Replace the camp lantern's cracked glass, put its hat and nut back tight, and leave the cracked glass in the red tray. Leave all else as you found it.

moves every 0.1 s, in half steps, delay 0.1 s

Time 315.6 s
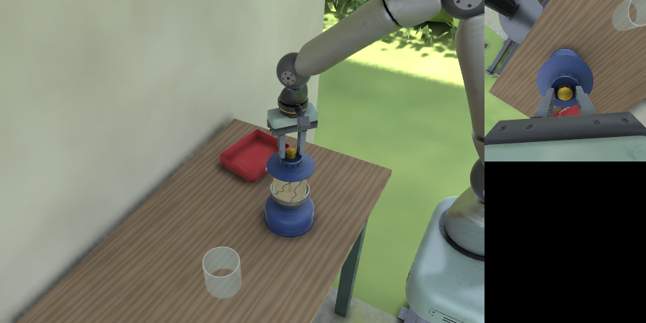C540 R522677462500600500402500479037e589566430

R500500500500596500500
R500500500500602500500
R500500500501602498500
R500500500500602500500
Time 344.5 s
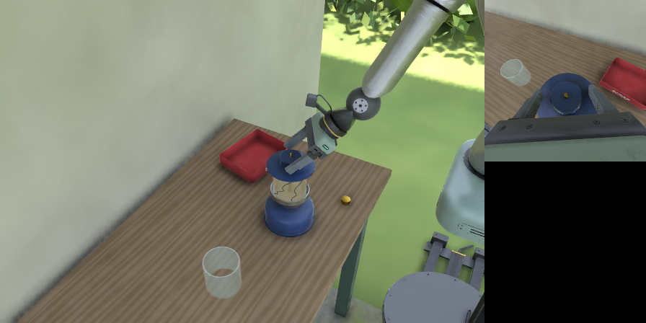C540 R520681462428569503504500600084e615568474

hold
R500500500
hold
R500498500
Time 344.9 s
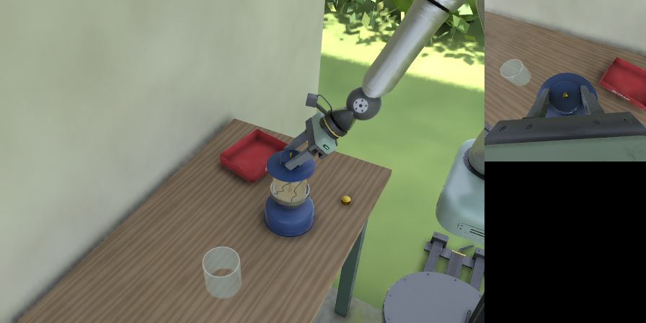C540 R520681462428569503504500600054e615568474

R500492500
R500484500
R500470500
R500456500
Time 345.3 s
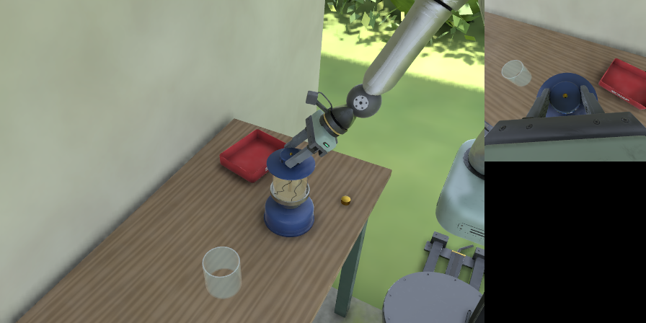C540 R520678462428569503504500600054e617567473

R500450500
R500454500
R500466500
R500478500
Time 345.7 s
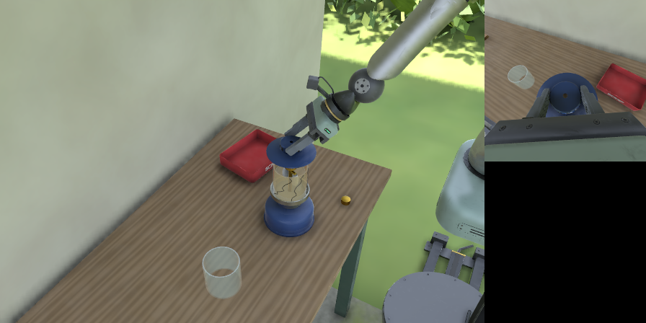C540 R520668462428569503504500600054e625564469

R498490499
hold
R500498500
hold
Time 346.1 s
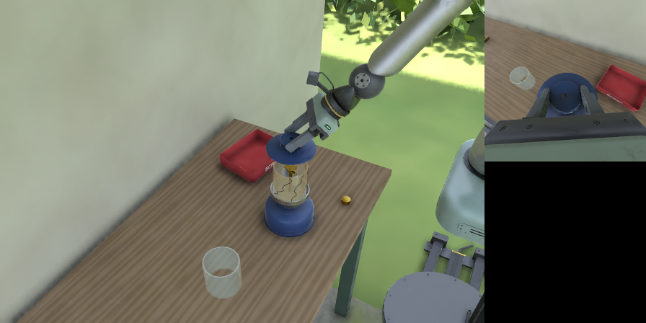C540 R520666462428569503504500600054e627563467

R502498505
R512492532500508500500
R525486562500518500500
R538490583500524500500
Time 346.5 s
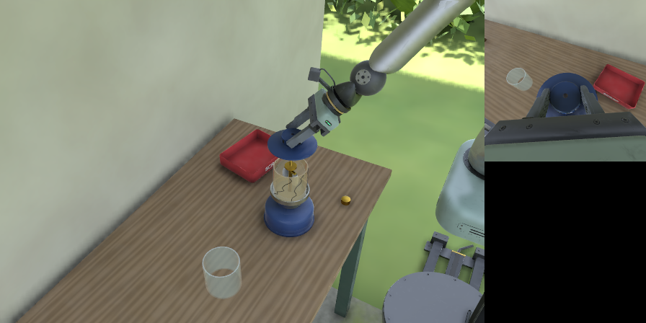C540 R521665467428569506509500600054e629562467

R543504589500526500500
R546528584500524500500
R542548573500522500500
R531568558500520500500
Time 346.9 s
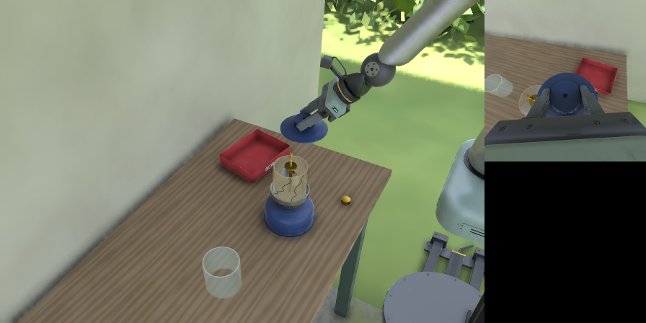C540 R531668485430569519527500596054e634561468

R521582547500516500500
R512594536500514500500
R508600530500512500500e408546553
R505602528500512500500e406556554
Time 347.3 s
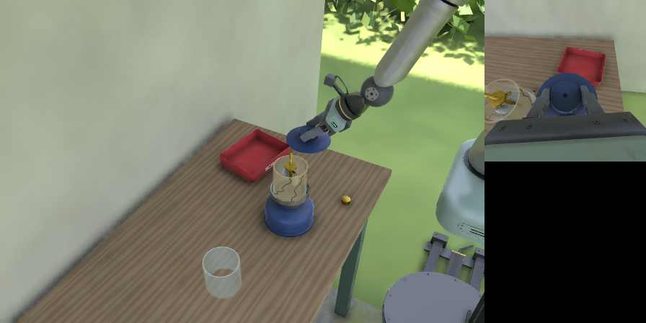C540 R535687495433569527538500592054e621566476

R505602528500512500500e406566552
R505602528500512500500e413574548
R506600527500510500500e419578545
R508594526501510498500e427580540
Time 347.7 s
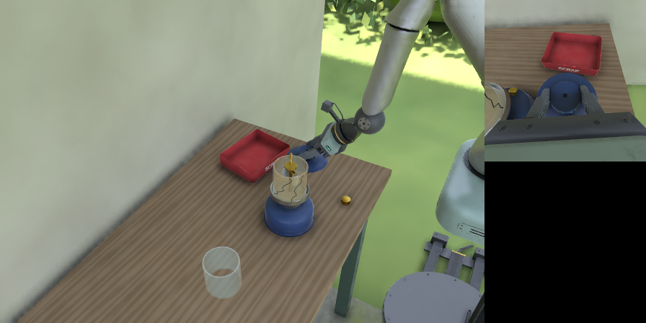C540 R536710501436569533546500589054e601580488

R505584522500510500500
R504568515500506500500
R503548508
R501528503
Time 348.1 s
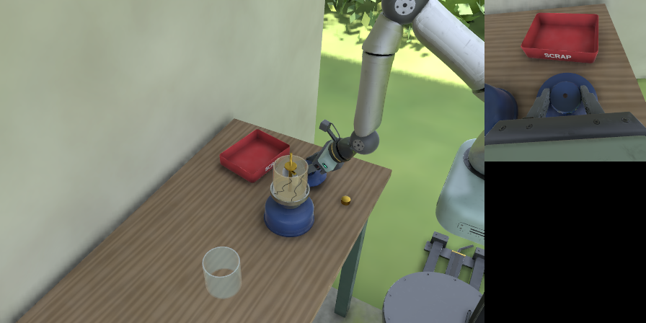C540 R537727505438569537551500586054e587596496

R500516500
hold
hold
R500500500
hold
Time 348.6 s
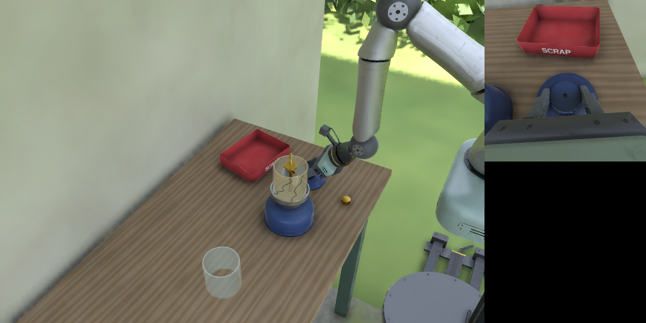C540 R537730505438569537551500586054e585601498

R500500500500502500529
hold
hold
hold
R502498501
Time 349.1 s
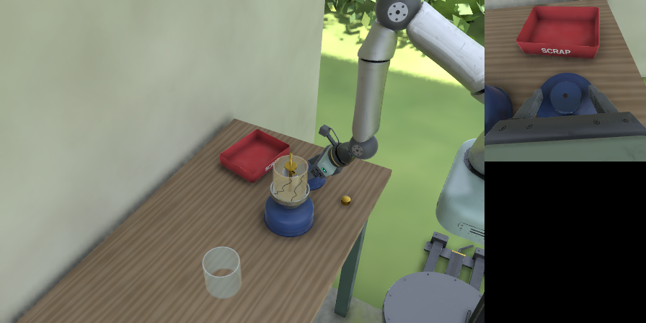C540 R537730505438569537552500586083e584601497

R506488496
R512476492
R517454486500498500500
R522434481500496500527
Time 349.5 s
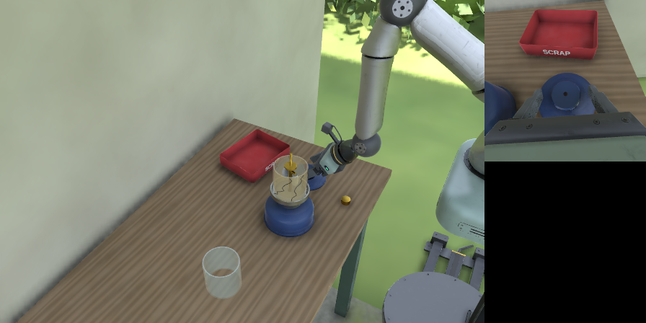C540 R539726504438569537552500586083e586598496

R517420477502492501500
R505416474502488501500
R493410471499484502500
R486406467499482502500
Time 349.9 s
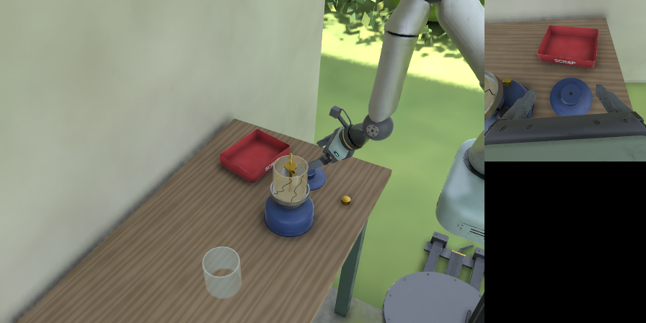C540 R542708499435569533545500589110e598582489

R485404469500480500500
R484404467502480501500
R484406467501480503500
R481412463499478502500
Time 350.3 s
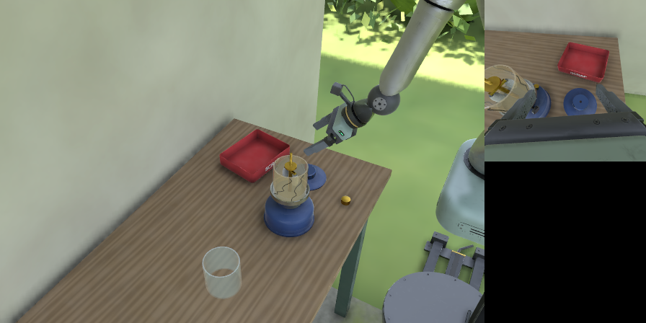C540 R538687491430568523531500595110e618568480

R479430458499478502500
R477452444499476502500
R473482429501474503500
R469506418501472503500
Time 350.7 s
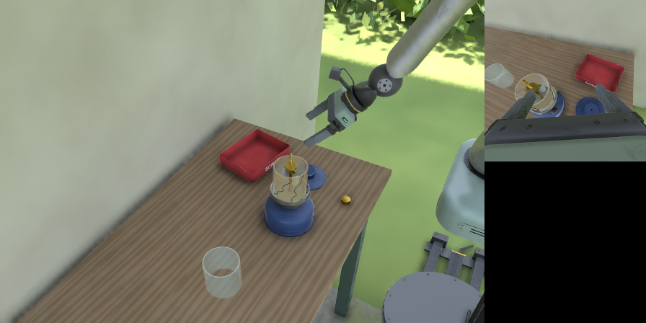C540 R534673481426567510514500599110e631562474

R466524415499472502500
R468530420499474502500
R482520452500484500500
R494506484500494500500
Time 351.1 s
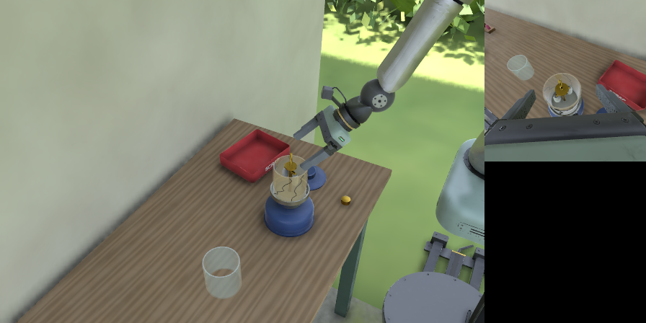C540 R527679463425566496494500600110e623565476

R501500498
hold
R500502500
R495508502
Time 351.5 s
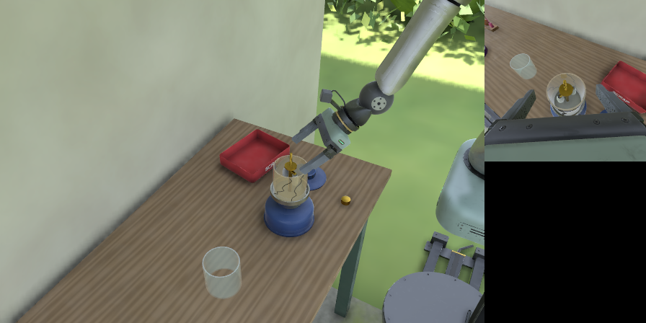C540 R527679463425566495493500600110e621566476

R488520501
R483536499
R479546497e445530519
R475546497e445534519
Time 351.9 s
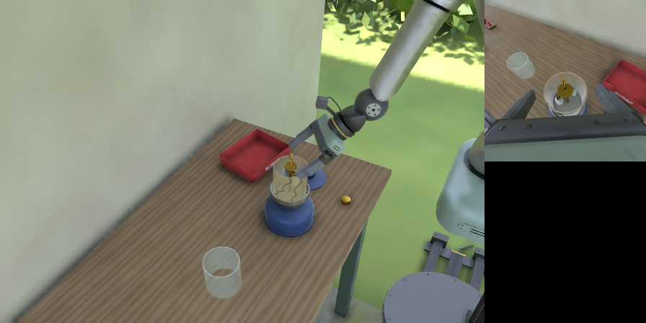C540 R524685463425566495493500600110e616568478

R477542498
R484536497
R485528500
R489520500
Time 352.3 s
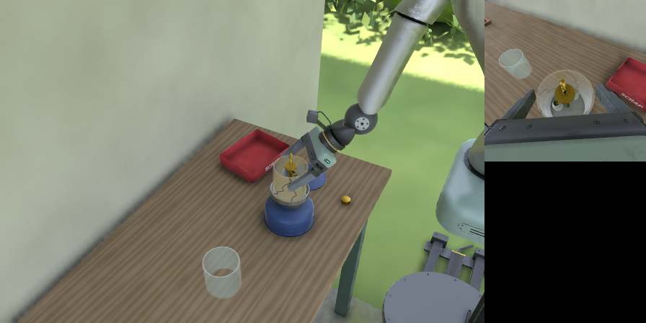C540 R519693462425566495493500600110e605575481

R492512499
hold
R500502500
R502500501500500500475
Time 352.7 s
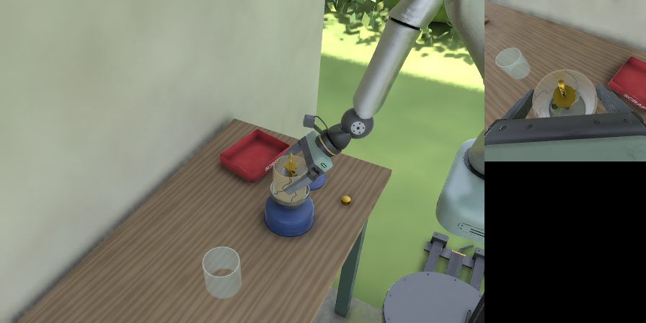C540 R518696462425566495493500600110e602577482

hold
R500500500
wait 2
R500492500500500500495
R500480500
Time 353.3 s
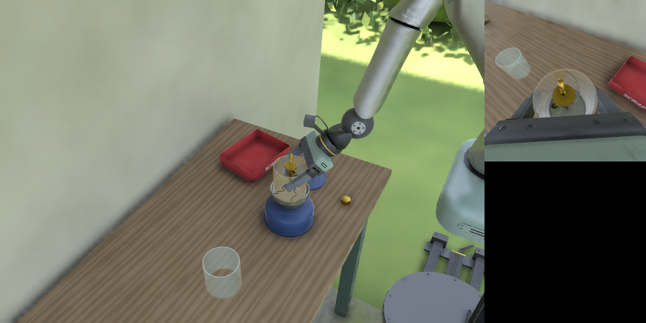C540 R518696462425566495493500600089e602577482

R500458500
R500440500
R500428500
R500422500
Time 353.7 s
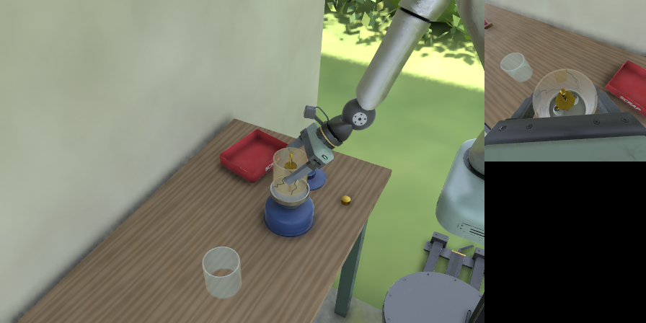C540 R518687462425566495493500600089e609572479

R500420500
R500420500
R500424500
R500432500
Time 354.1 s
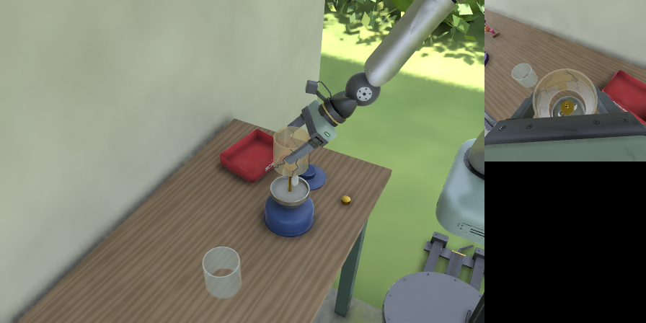C540 R518670462425566495493500600089e623565474

R500452500
R498470499
R498486499
hold
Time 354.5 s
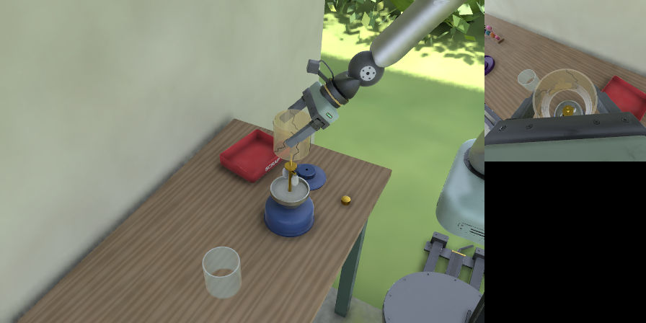C540 R518659462425566495493500600089e631562471

hold
hold
R493492534500506500500
R484486570500514500500
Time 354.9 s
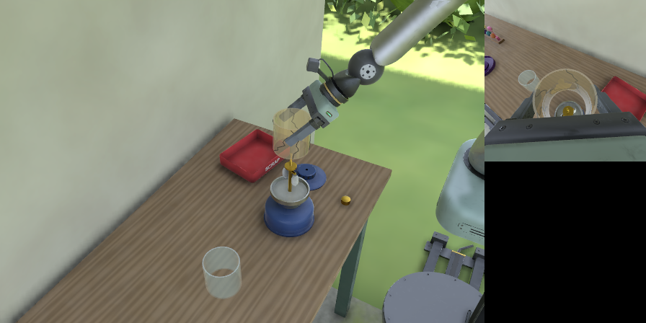C540 R518658463425566495494500600089e631562471

R475498585500516500500
R470518587500518500500
R467538588500518500500
R470552581500518500500
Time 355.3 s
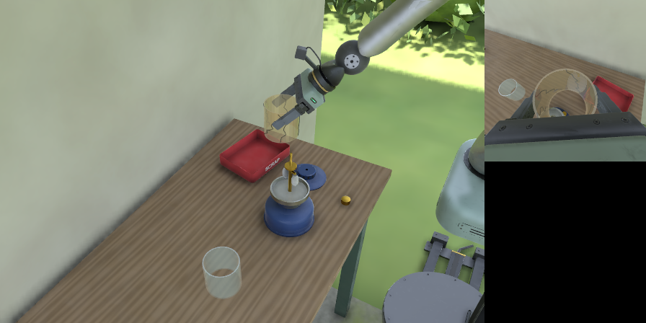C540 R512660482425566505507500600089e627563474

R475562576502520501500
R475568570502520501500
R475570570500518500500
R476572573500518500500
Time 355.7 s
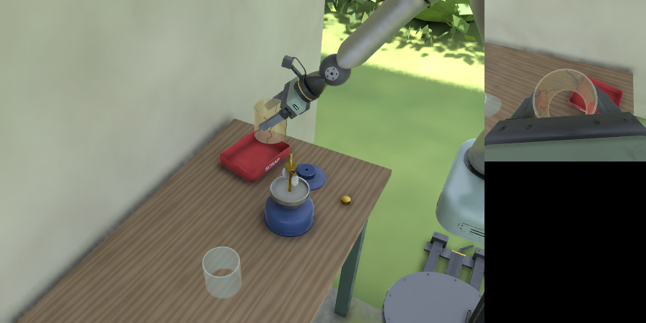C540 R506674498427566516521500598089e614570479

R477570571500518500500
R476570568499518502500e443550534
R477570571499518502500e445554535
R477568571500518500500e446556528
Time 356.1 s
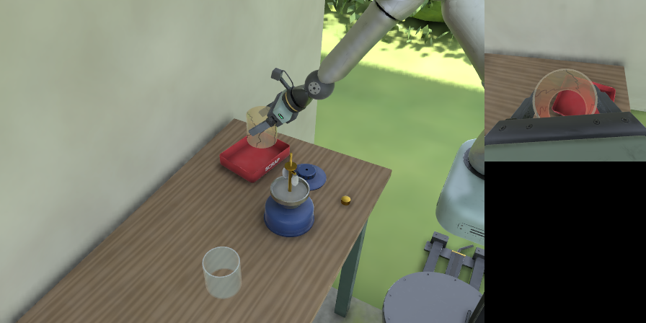C540 R501690514429566525534500594089e600580487

R478564565500518500500e449554521
R479560561500516500500e455552517
R487544544500512500500e468540512
R492526527500508500500e482526507
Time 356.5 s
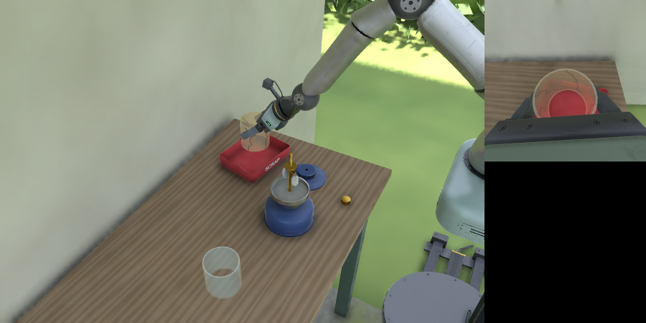C540 R496704529433566534546500589089e589592492

R497510512e492512503
Re497502501
hold
hold
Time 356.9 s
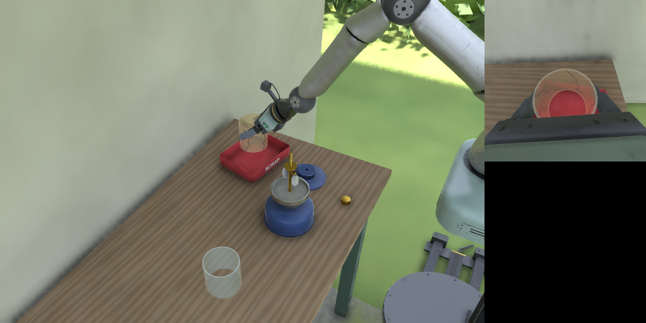C540 R495706531434566536548500588089e586596493

R500510500
R502522501
R502540501
R501554498
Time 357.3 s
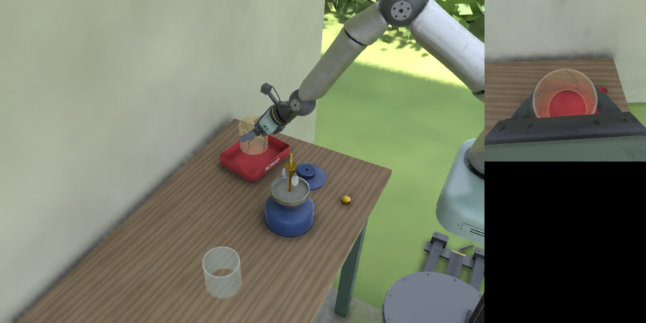C540 R496710531434566536548500588089e586597494

R499552497
R501542498
R502526501
R502516501
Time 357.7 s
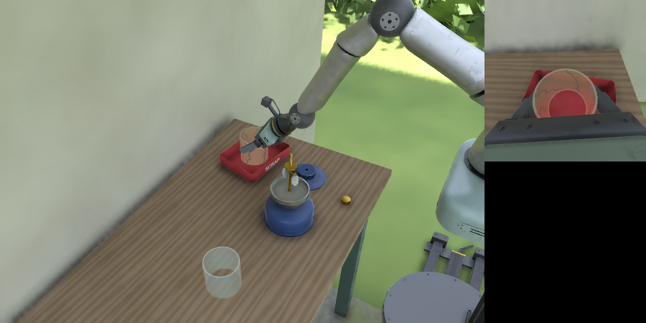C540 R496720531434566536548500588089e582605497

R500506500
hold
hold
R500502500500500500521
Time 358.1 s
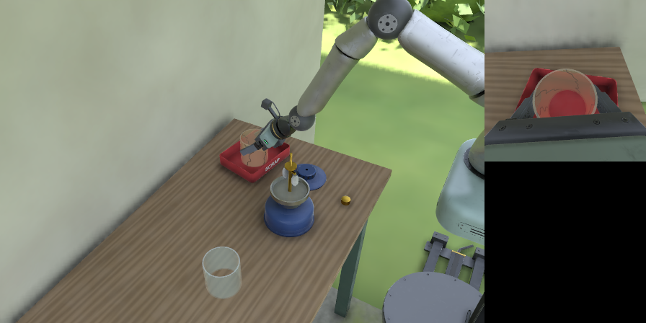C540 R496722531434566536548500588089e581606498

hold
hold
hold
R503494499
R508484497
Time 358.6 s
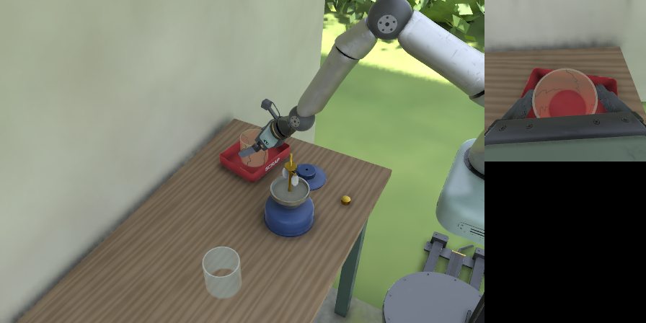C540 R496722531434566536548500588110e581606498

R517466492
R524446485
R527436475500498500500
R523434464500496500500
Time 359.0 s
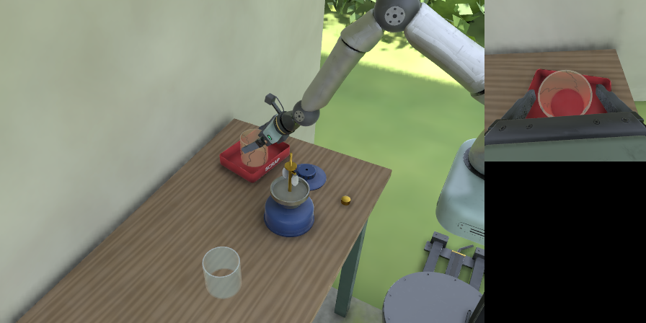C540 R499715529434566536548500588110e584599496

R512436448500492500500
R502440431500486500500
R493446418500482500500
R486448408500480500500
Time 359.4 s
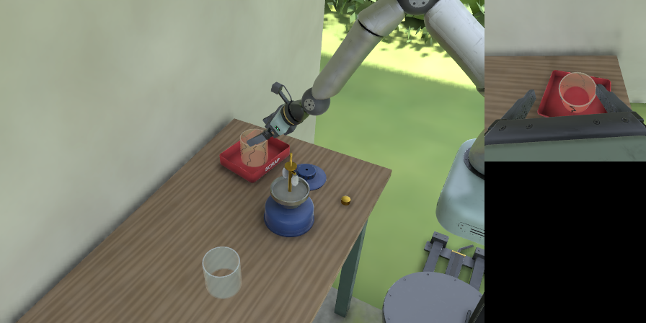C540 R502701518432566531542500591110e592587488

R483450405500480500500
R483450405500480500500
R483456405500480500500
R484462403500480500500
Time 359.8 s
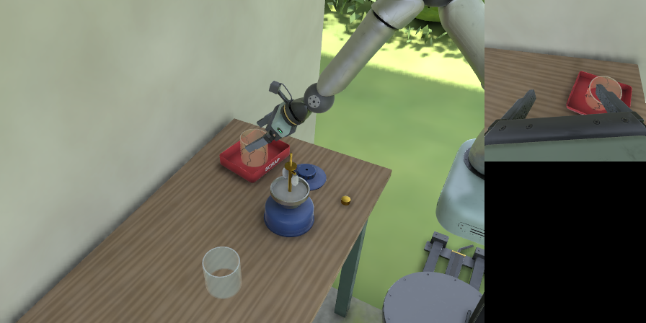C540 R499689497428566521528500596110e597580479

R483472405500482500500
R483482405500482500500
R482494404500482500500
R481502406500482500500
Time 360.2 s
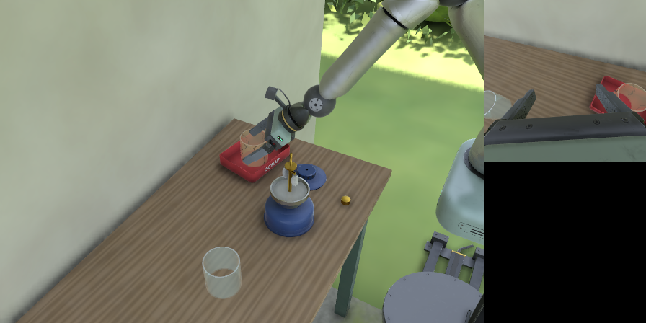C540 R495683476425566510514500599110e599577470

R481514406500482500500
R481522406500482500500
R480532403500484500500e469528475
R480540403500484500500
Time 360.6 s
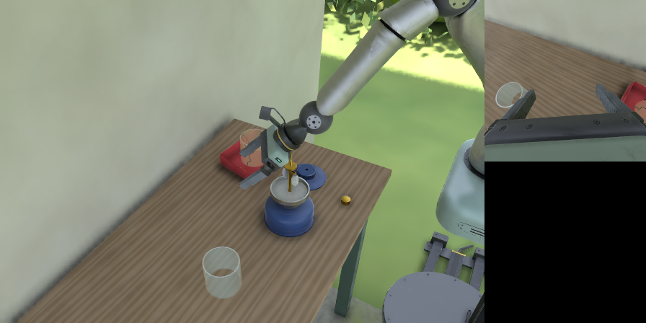C540 R490685455425566500500500600110e595580463

R479544405500484500500
R480544403500484500500
R482544402500484500500
R484546403500486500500
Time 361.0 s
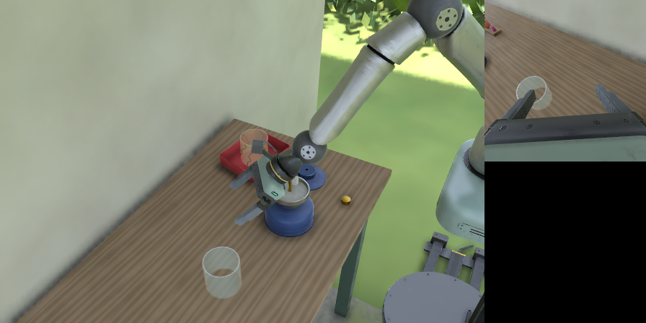C540 R485695434425566491488499599110e587589456

R487544411500486500500
R491538422500488500500
R495526447498492499500
R500512476
